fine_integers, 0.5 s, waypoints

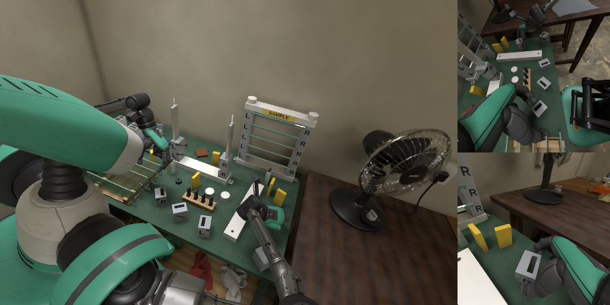R 587 -269 31, 38 26 -89, 57 -82 0, 66, tips 15 7 125, 23 87 126, 6 87 125, -10 40 66, -22 38 59. L 361 133 181, -45 4 -89, -56 76 32, 55, tips 15 -12 124, 23 -81 125, 7 -82 126, -10 -41 66, -21 -39 59. Base. Camera 54 -410 721, 65 45 -62, 63 -77 10
58688,-26929,3091,-27881,-8666,-6811,6556,1525,666,12477,2324,8736,12562,628,8708,12516,-953,4035,6621,-2161,3849,5941,36086,13344,18091,9207,-25402,-2749,5482,1477,-1176,12431,2320,-8129,12508,690,-8186,12562,-981,-4055,6626,-2131,-3910,5923,0,0,0

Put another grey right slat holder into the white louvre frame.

58685,-26930,3090,-27884,-8664,-6808,5206,1535,1148,12477,2322,8048,12562,625,7737,12520,-955,4040,6635,-2144,3842,5935,36089,13345,18092,9207,-25402,-2748,5491,1468,-1104,12432,2316,-8135,12505,684,-8149,12569,-986,-4049,6576,-2100,-3898,5879,-2,5,1
